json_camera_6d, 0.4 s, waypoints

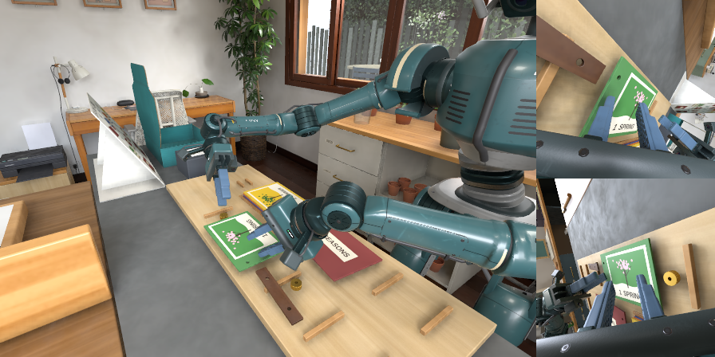R -106 46 686, 20 88 -43, -35 48 81, 30. L -17 130 575, -64 42 65, -56 -83 -1, 30. Base. Camera 423, -1 -90 -43
{"right": {"position": [-0.106, 0.046, 0.686], "rotation": [-0.915, 0.013, -0.404, -0.349, 0.476, 0.807], "gripper": 0.030}, "left": {"position": [-0.017, 0.130, 0.575], "rotation": [-0.532, 0.367, -0.763, -0.556, -0.831, -0.012], "gripper": 0.030}, "base": [0.000, 0.000, 0.000]}

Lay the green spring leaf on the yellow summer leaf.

{"right": {"position": [-0.106, 0.046, 0.685], "rotation": [-0.918, 0.010, -0.397, -0.345, 0.477, 0.808], "gripper": 0.030}, "left": {"position": [-0.013, 0.136, 0.571], "rotation": [-0.532, 0.366, -0.763, -0.556, -0.831, -0.011], "gripper": 0.030}, "base": [0.000, 0.000, 0.000]}
